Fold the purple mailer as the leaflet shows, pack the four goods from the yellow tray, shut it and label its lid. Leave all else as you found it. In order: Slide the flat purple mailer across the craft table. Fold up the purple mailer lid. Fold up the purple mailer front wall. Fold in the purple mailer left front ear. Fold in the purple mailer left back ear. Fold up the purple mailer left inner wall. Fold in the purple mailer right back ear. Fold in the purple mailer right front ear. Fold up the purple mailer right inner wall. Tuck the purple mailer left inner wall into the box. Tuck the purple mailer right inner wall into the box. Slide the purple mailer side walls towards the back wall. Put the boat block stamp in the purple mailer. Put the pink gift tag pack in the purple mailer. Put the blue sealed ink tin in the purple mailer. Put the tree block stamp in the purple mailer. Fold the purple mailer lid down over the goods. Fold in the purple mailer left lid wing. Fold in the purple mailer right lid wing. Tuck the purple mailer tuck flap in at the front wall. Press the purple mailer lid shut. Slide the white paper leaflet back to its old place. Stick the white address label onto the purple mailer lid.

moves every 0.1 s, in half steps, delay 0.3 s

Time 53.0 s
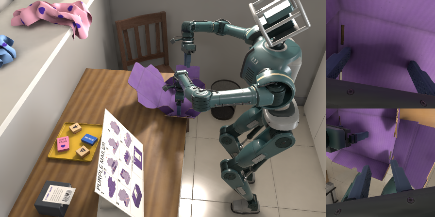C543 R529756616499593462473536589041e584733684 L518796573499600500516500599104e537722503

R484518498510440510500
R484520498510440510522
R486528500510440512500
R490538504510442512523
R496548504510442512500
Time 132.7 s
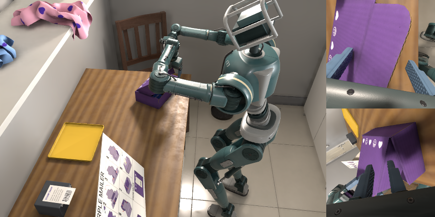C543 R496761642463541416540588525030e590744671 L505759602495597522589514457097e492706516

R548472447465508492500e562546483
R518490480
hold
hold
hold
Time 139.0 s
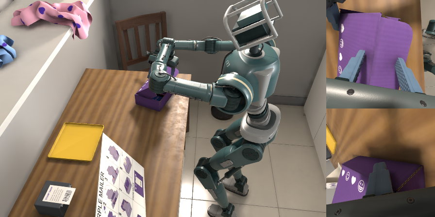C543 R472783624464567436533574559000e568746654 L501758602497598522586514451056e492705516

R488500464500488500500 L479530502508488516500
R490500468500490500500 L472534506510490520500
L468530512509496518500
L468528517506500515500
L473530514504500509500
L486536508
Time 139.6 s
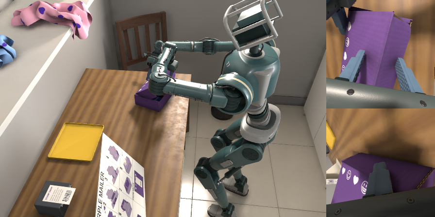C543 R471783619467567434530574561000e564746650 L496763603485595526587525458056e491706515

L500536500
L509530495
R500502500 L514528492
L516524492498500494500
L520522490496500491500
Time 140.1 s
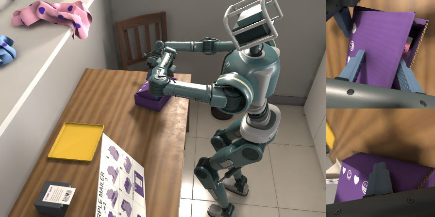C543 R471783619467567434529574560000e564746650 L493770605480594529585531458057e491710516

L524520489492500484500
L526518490490500478511
L523516493490500478500
L522516496490500478521
L513512501493500481500
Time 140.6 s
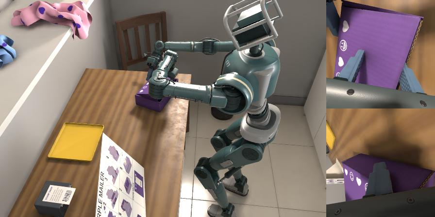C543 R471783619467567434530574560000e564746650 L497774603485595526587526458060e491712515

L510512503493502481516
L509512501493502481500e502508510
L508516499491500482508e502508512
L506524498492500486500
L504528499
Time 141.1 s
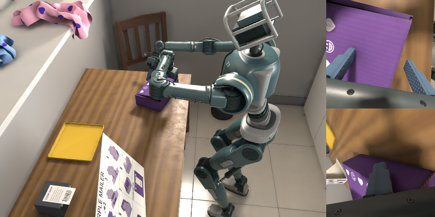C543 R471783619467567434530574560000e564746650 L500776602499598520589509456094e491715517

L502520499
hold
hold
hold
hold
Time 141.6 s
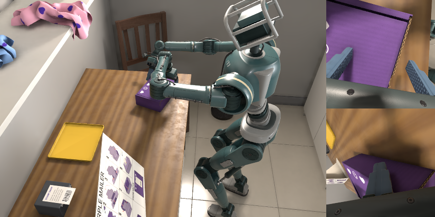C543 R471783619467567434529574560000e564746650 L501779602505598517590503456098e491717519

hold
R497502503
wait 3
R496466501 L504480499
R495430504497500497510 L502444499497502493497
R500412506488506485508 L497412497502502499500
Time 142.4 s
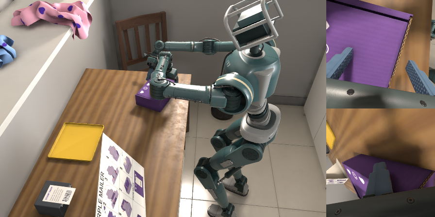C543 R471783619467567434530574560000e564746650 L501779602504598517590504457098e491716519

R511422506476514471511 L491406486505500509487e500448477
R521444511463522452500 L472408472512500525500e499440453
R529466515454528441517 L454414458518502540487e501442429
R531478514449530434500 L442416449522502552500
R531484514449530434510 L438416444525500555485
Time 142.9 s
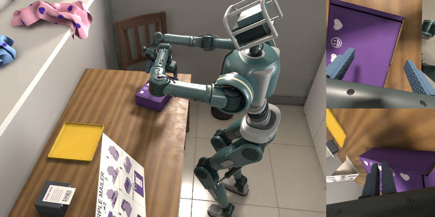C543 R471767621471565429540575552006e562739651 L500764601503598518590505456086e491709516

R531488514450530436500 L437414442526500557500
R529488515450530436510 L437412442526502557484
R528486517449530434500e532532522 L440412444524502557500
R526486518449530434509e542538527 L440412444524500557484
R527488520449530434500e554548531 L439408442527500558500
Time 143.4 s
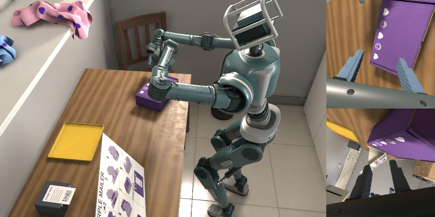C543 R479761624480542411586551505033e562739651 L485741588462584538576552462061e492698494

R526486518447530434510e563550532 L442408438526500557485
R525486520447530434500e572550531 L442406438526500557500
R523488521452528437500 L448412443525502555500
R514494514470518460500 L469446463515502535500
L488480485506500515500
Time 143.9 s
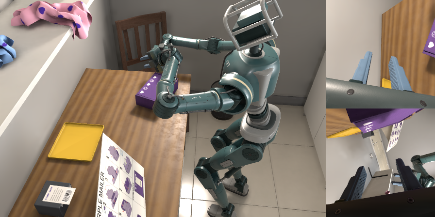C543 R486757629470511405594487469059e575750658 L469718573428544554538590479027e499700469

hold
R500500500500500500500
L500500500
hold
hold
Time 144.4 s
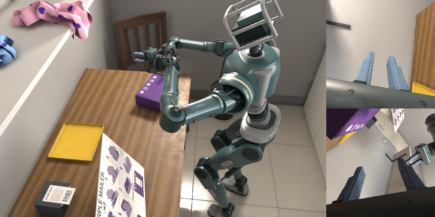C543 R489756632459500409581453464060e585756661 L462705565421517559513599490024e505705458

hold
hold
R501500497
hold
R500500500
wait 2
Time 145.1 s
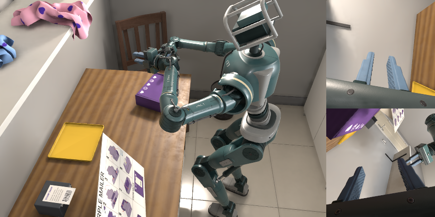C543 R489755631459500409581453464060e585756661 L462705565421517559513599490024e505705458

B500501501
B499506505
B497512511
B495519517
B494525522
B493529526
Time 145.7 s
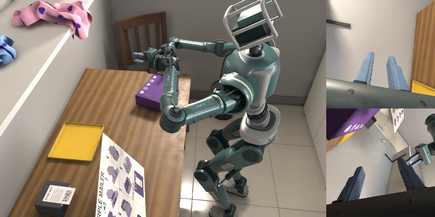C543 R488756629460500408581453465060e584756660 L462705563420517558513599490024e505705457

B492532528
B491535531
B491536532
B491535532
B491533530
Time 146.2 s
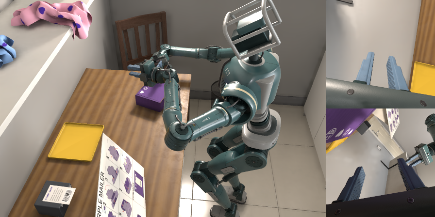C543 R478755604468500405584453472060e572756645 L458705535415517550514599491024e510705436

B492531527
B493527524
B495522520
B496516515
B498510509
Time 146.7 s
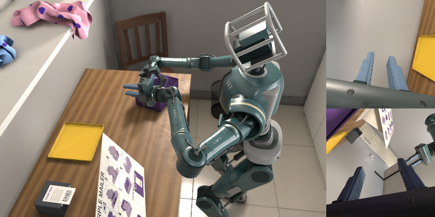C543 R469755571479500402586453481060e557756622 L457705501410517541515599493024e519705407

B499504504
B500504504
B501509508
B502516513
B503522518
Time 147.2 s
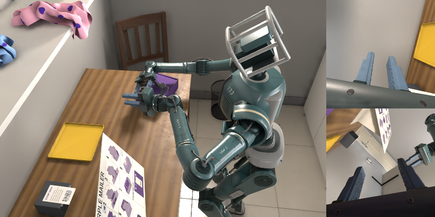C543 R466755559483500401587453485060e552756612 L457705488409517537515599494024e524705396

B503527523
L500500500 B504532527
B504534529
B504536530
B503536530
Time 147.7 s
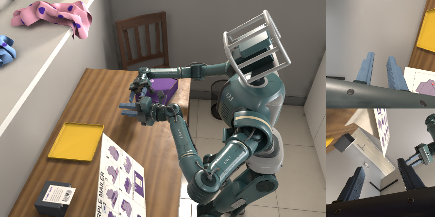C543 R460755542489500401588453490060e544756601 L455705470407517531516599494024e527705384

B503536530
B503534528
B504530526
B503526522
B502521518
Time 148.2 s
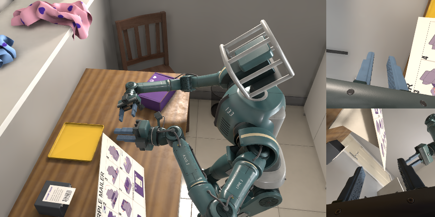C543 R451755508500500400588453500060e528756577 L454705436404517521516599496024e535705359

B502515513
B501508508
hold
hold
hold
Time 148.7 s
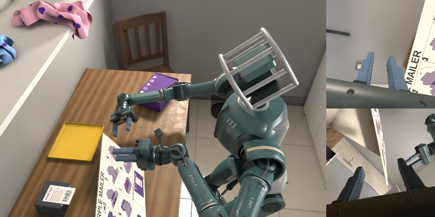C543 R448755486507500400588453506060e519756559 L456705415402517514517599497024e543705342

hold
hold
hold
R502500466500500500495
R505500430500498500489
R507500414
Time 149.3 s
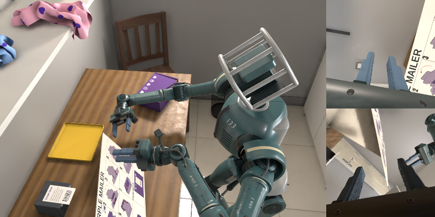C543 R448755486507500400588453506060e518756558 L456705415402517514517599497024e543705341

R507500418500498500487
R506502426
R505500432498500500485
R506500436
R505500442500500500484
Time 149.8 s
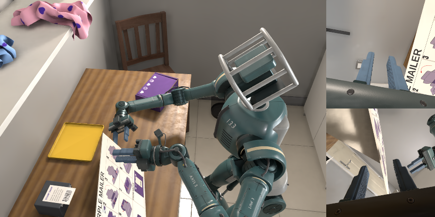C543 R449755470509500400588453507040e516758551 L456705415402517514517599497024e543705341

R503500464
R502500488
hold
R500500502500500500487
hold
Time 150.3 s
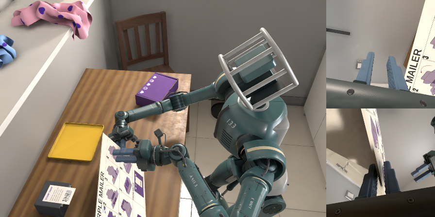C543 R450755455509500400588453508013e514759543 L456705415402517514517599497024e543705341

hold
hold
R498502500500502502500
hold
R499502504
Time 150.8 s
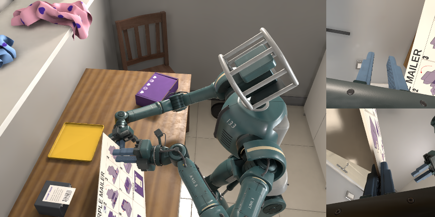C543 R451755455509500400587452508003e514759543 L456705415402517514517599497024e543705341

R503500525499504504500
R503500553499506504500e518502549
R507500584500506502500
R509500600502506502500
R510500608502506502500
R510500606500506502500
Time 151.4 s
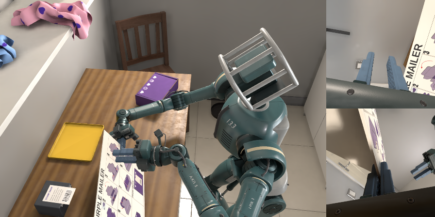C543 R451755460506500400588452506003e516760548 L456705415402517514517599497024e543705341

R512500606500506502500
R512498606500506502500
R510498608500506502500
R508498606498506502500
R509498604498508502500e535484545
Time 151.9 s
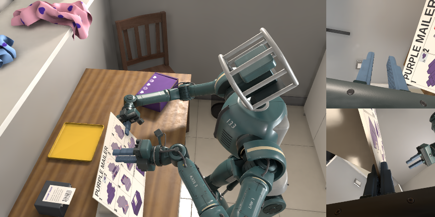C543 R453755487500501400588452499003e526760565 L456705415402517514517599497024e543705341

R509498602498508502500e535482543
R508496606498508502500e532490532
R507498600498508502500e528498520
R507498586498508502500e522498517
R506498565
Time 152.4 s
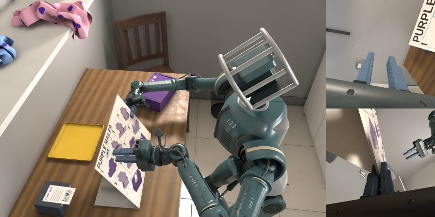C543 R456755515493501400588452493003e536756578 L456705415402517514517599497024e543705341

R503498537
R500498512498502502500
hold
hold
L471542504499498496500
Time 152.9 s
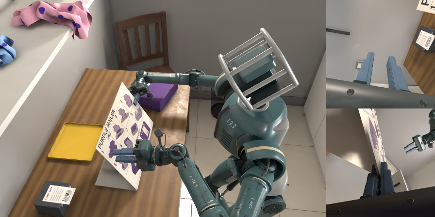C543 R458755535488501401587453489003e540754582 L456705415402517514517599497024e543705341

L443586507499498490500
L428608509500498488500
R500500500 L431606507500498488500e452524526
L432604507498498488500
L431606507498498488500
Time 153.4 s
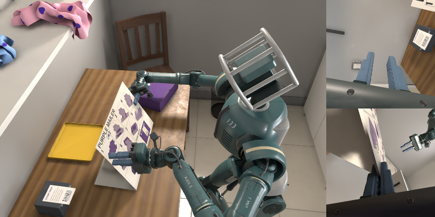C543 R458755535487501401587453488003e541754582 L450714416403520513520598497024e539707343

L430608509499498490500
L432606507501498494500
L434604508500498498500e456548543
L437604506499498504500e462556543
L437604506501500508500e466566548
